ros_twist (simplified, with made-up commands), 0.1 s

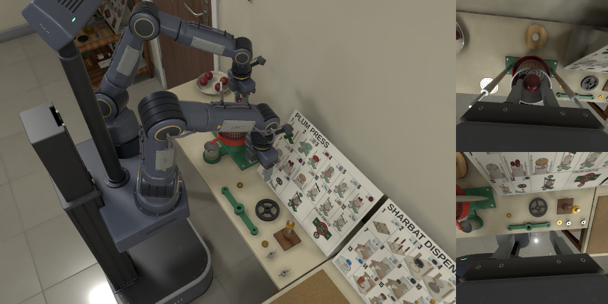R 359 -306 242, 0 0 -100, -1 -100 0, 74. L 477 -16 239, 0 -1 -100, -1 -100 1, 38. Base. Camera -111 -887 1236, 33 54 -78, 85 -53 -1

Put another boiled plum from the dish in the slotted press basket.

right_twist: {linear: {x: 0.000, y: 0.000, z: 0.000}, angular: {x: 0.00, y: 0.00, z: 0.00}}
right_gripper: {position: 0.074}
left_twist: {linear: {x: -0.001, y: -0.003, z: -0.089}, angular: {x: 0.00, y: 0.00, z: 0.00}}
left_gripper: {position: 0.037}
cmd_vel: {linear: {x: 0.000, y: 0.000}, angular: {z: 0.00}}
